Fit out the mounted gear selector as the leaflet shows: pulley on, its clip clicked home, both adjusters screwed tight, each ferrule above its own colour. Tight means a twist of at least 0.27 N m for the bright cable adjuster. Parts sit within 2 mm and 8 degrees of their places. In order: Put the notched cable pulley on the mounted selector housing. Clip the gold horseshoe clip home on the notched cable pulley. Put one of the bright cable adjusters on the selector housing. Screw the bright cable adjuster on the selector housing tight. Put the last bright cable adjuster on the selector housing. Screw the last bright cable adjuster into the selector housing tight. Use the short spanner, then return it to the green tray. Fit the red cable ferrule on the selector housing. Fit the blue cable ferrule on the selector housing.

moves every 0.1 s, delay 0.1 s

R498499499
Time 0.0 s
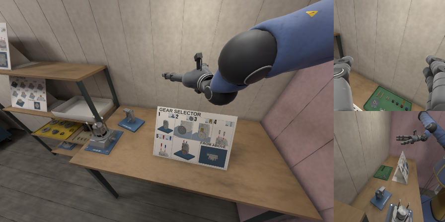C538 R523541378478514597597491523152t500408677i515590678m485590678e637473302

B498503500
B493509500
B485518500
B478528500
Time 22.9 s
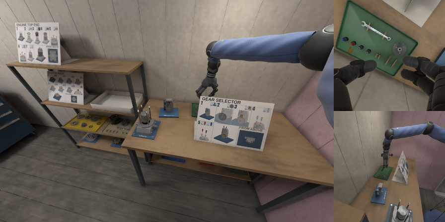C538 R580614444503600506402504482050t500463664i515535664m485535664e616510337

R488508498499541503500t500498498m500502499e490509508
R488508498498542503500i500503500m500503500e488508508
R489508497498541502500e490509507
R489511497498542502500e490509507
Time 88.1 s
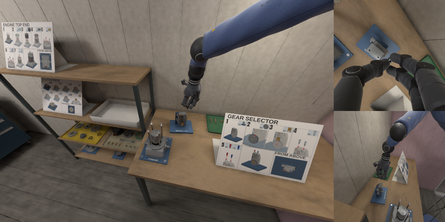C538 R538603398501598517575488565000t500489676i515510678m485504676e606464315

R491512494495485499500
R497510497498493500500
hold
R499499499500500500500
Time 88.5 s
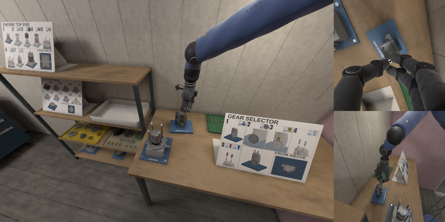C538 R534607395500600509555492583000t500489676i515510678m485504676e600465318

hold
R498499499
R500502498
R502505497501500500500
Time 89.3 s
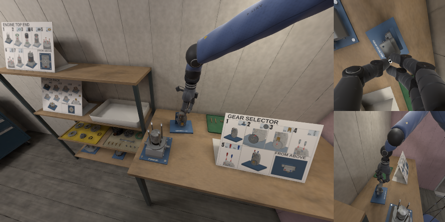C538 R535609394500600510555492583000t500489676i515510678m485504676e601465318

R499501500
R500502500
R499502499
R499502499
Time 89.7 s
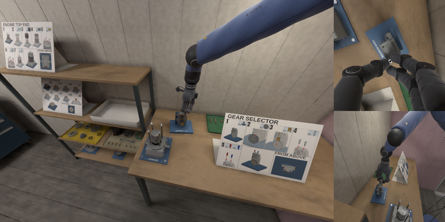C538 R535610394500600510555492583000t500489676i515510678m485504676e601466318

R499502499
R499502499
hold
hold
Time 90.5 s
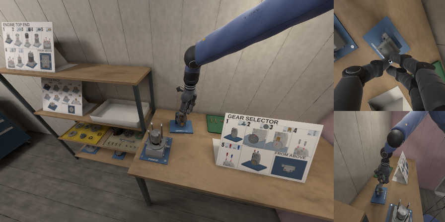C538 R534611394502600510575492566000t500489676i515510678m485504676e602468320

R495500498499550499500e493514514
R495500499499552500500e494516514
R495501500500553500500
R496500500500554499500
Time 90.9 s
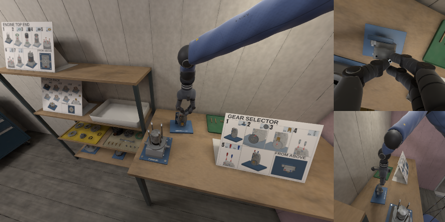C538 R533611394508600505600492499000t500489676i515510678m485504676e600473324

R496500501499554499500
R496500502499555500500e500522515
R497500503499556500500e502522514
R497500503499555499500
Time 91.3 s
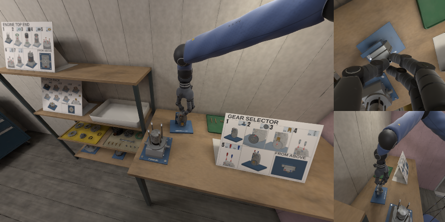C538 R532611395509600498569492428000t500489676i515510678m485504676e601481330

R498500503499554499500
R499500503500554500500
R500500503500554500500e515525507
R501500502499553500500
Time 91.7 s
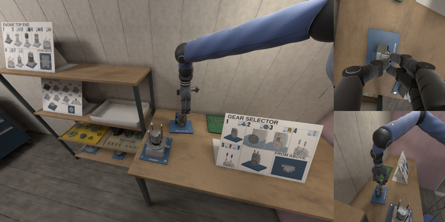C538 R532611396505600492497492400000t500489676i515510678m485504676e605491334

R501500502499552500500
R502499502499551500500e520523502
R502499501500550500500
R502499500500550500500
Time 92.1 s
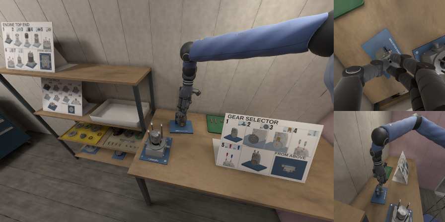C538 R532611397498599490430491429000t500489676i515510678m485504676e612500335

R502500499499549500500e521521498
R503500499499549500500
R502499499500548500500
R502499498500548500500
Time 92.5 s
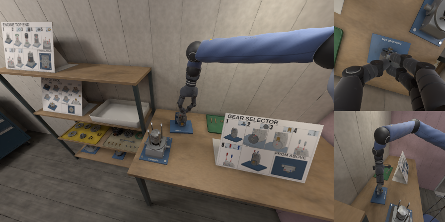C538 R534611397492599494401491494000t500490676i515510678m485504676e621508334

R502499498499547500500e515516497
R502499497499548500500
R501499497500547500500t500505498e511511497
R501499497500543500500t500502499i500496499m500499500e507498495
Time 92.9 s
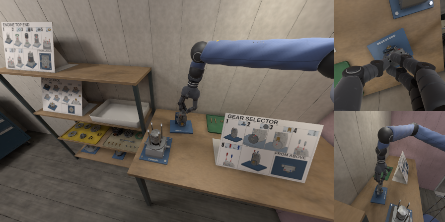C538 R535611397490599501420492559000t500490676i515510678m485504676e628514332

R500499497500537500500t500499500i500501500m500501500e500483494
R499497498498525497500t500498500i500502500m500502500e488479500
R498494499496511492500t500497500i500503500m500503500
R497493501496495492500t500496500i500503500m500505500
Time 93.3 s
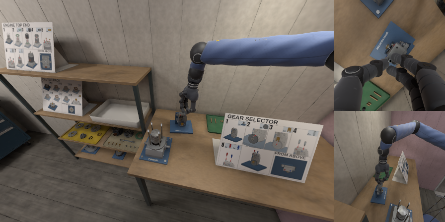C538 R535611396494600503454494589000t500488676i515513678m485505676e628510331

R496495501498479495500t500494500i500505499m500509501
R498497501500466498500i500504500m500510502
R498497501500457500500e492488499
R497497501500452500500m500505501
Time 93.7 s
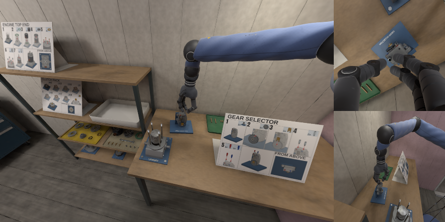C538 R535610397500600500426500568011t500482676i515517678m485513677e620504333

R495498501501450500500t500499501
R494499500501449500500e492488498
R495499499500449500500e490486498
R496498499501449500500e491486498
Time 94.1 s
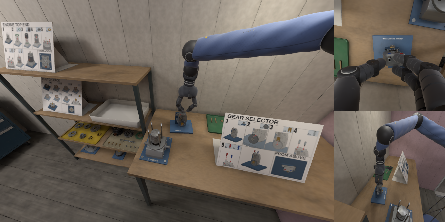C538 R533609397500600500400500500014t500481677i515517678m485517678e617498332

R496498498501450500500e492487497
R496499498501450500500e491487497
R496499498500449500500e491487497
R496498497500448500500e491486497
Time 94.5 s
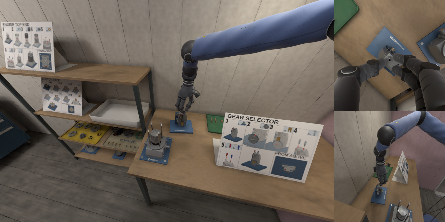C538 R532609397500600500426500432014t500481677i515517678m485517678e613491330

R497499496501449500500e491485496
R498499496501449500500e492485495
R498498496500449500500e491486495
R499499496500449500500e491486495
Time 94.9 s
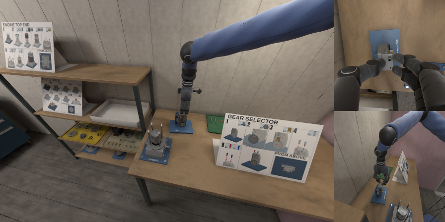C538 R532609396500600500493500400014t500481677i515517678m485517678e609484328

R499499496501449500500e491485494
R500499496501449500500e491485493
R500498496500449500500e490485493
R501498497500449500500e490485493
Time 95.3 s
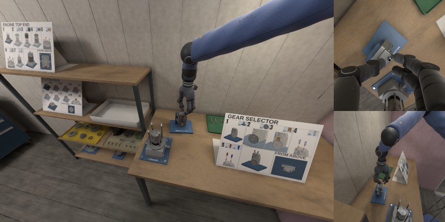C538 R532609394500600500563500422014t500481677i515517678m485517678e604476325

R501498498500449500500
R502499498500449500500
R502499498500449501500e488485493
R502499499501448501500
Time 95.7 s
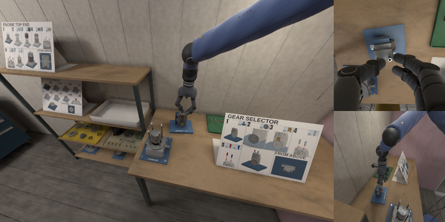C538 R533609394500600500599499486014t500481677i515517678m485517678e599470322

R502500499501449500500t500506500i500495500m500496500
R502501500500449500500
R501501501500452500500t500506500i500494500
R501502501501458500500t500506500i500494500m500496500e498501502
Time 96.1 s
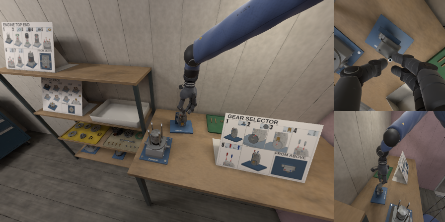C538 R534610394500600500582500557006t500486677i515514678m485514678e593463319

R501501500501468500500t500506500i500499500m500496501
R501501500500483500500t500500499m500496500
Rt500499499i500501499m500495500
Rt500505498i500495499m500499499
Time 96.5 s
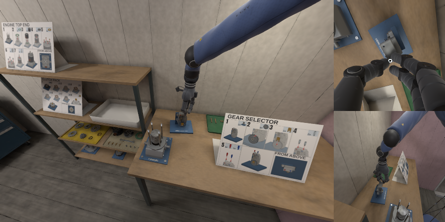C538 R535611394500600500555500584001t500488677i515513679m485510678e591462318

R498499499500500500500t500509497i500493498m500497498
Rt500508498
R499499499500504500500t500506498m500499499
R498499499500516500500
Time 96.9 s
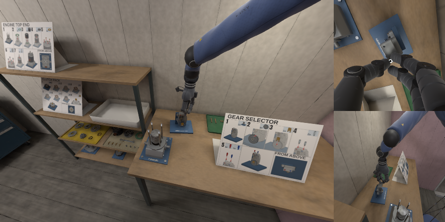C538 R535611394500600500555500584000t500491677i515512679m485507677e591462319

R498499499500529500500i500493497
R497499498500541500500
R496499498500548500500t500507497i500492497m500499500
R496499499500551500500t500508496m500498499
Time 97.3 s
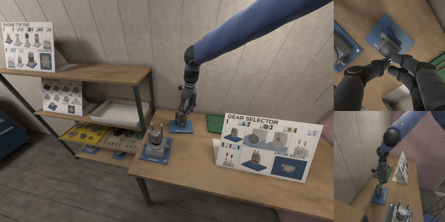C538 R534611394500600500587500550000t500490677i515512678m485507676e596466320

R496499499499552500500t500509496i500491497
R496499500499551500500m500498499e510518509
R496499500499551499500
R496499500500552499500
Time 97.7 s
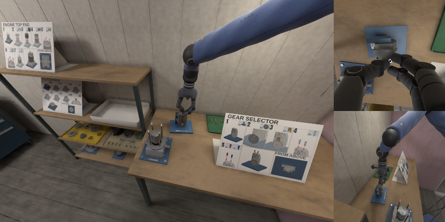C538 R533611394499600500597501477000t500490677i515511679m485506676e603473323

R496499501500551499500
R497499501500551500500e509519509
R498499502499552500500
R498499502499551500500
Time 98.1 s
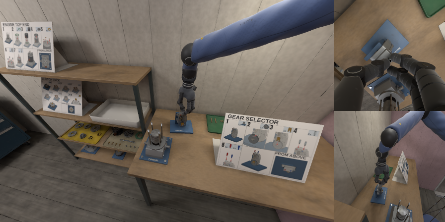C538 R532611395500600500555500416000t500490677i515511679m485506676e607480326

R499499501499551500500e507518508
R499499501500550499500
R500499501500551499500
R500499501500552500500
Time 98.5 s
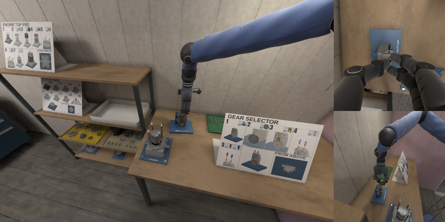C538 R531611396500600500484500401000t500490677i515511679m485505676e611487329

R501499501499552500500e507519507
R501499501499551500500
R501499500499551499500
R501499499500551499500e506516505
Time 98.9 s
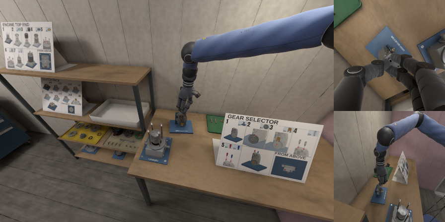C538 R532611397500600500420500440000t500490677i515511679m485505676e615495332

R501499499500550500500
R501498499500551500500e507515503
R502499498499551500500
R501499498499551500500e506515503
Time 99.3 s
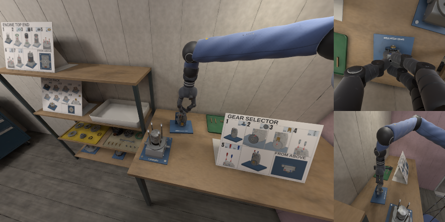C538 R534611397500600500400500510000t500491677i515511679m485505676e618501333

R501499498499550500500
R501499497500549500500t500507497i500492497e505511502
R500499497500544500500t500503499i500497499e501499499
R499498498500536500500t500499500i500501500m500501500
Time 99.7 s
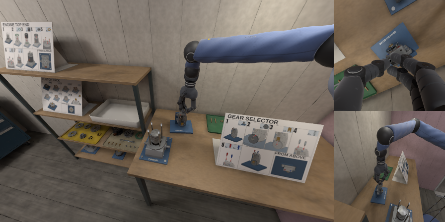C538 R535611396499600500432500573000t500491677i515512679m485505676e621506334

R499497498500523500500t500498500i500502500m500502500
R499496499t500498499i500503500m500504500
R499495500500491500500t500497499i500504499m500505500
R498496501500476499500t500492499i500506499m500508501
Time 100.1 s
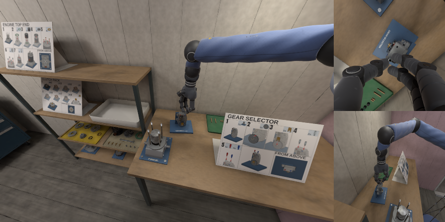C538 R535610396499600500454499589001t500488677i515514679m485508676e621506333

R497497501500463499500t500493500i500504500m500507502
R496497501500455500500i500502500m500506502
R496498501500452500500e494489499
R496499501501450500500m500503501e492486498
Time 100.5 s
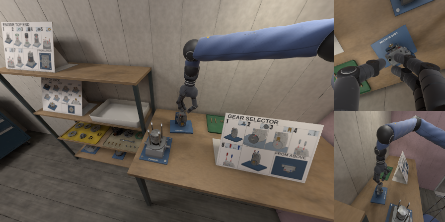C538 R534609397500600500414500550013t500481676i515518679m485515677e619503333

R495498500501449500500e491486498
R495499499500449500500e492488498
R496498499500449500500e491487498
R496499498501449500500e492488498
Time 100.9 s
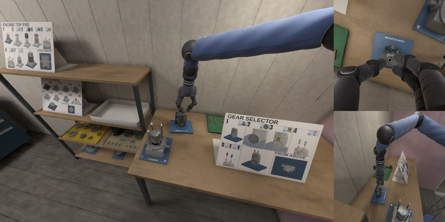C538 R533609397500600500402500478015t500481676i515518678m485517678e615496332

R496499497501449500500e492487497
R496498497501449500500e491486497
R496499497500449500500e491487497
R497499497500449500500e491486496
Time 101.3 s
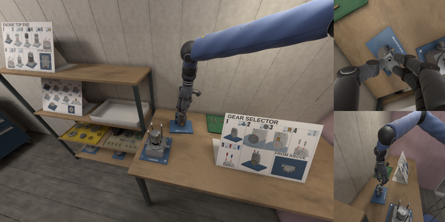C538 R532609397500600500444500417015t500481676i515518678m485517678e612490330

R498499496500449500500
R498498496501448500500
R499499495501448500500e491484494
R499498496501449500500e490483493
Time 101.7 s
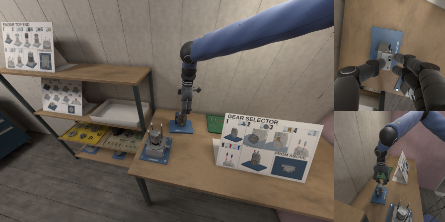C538 R531609395500600500516500401015t500481676i515518678m485517678e608483328

R500498496500449500500e490484493
R501499497500449500500e491485494
R501499497500449500500
R501499498500450500500
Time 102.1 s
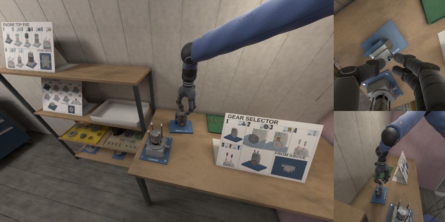C538 R532609394501600500579500439015t500481676i515518678m485517678e603475324

R502499498500449500500e488485493
R502498498500448501500
R502499498500449501500t500501500i500498500m500498500
R502500500501449500500t500505500i500494500m500495500e485487494
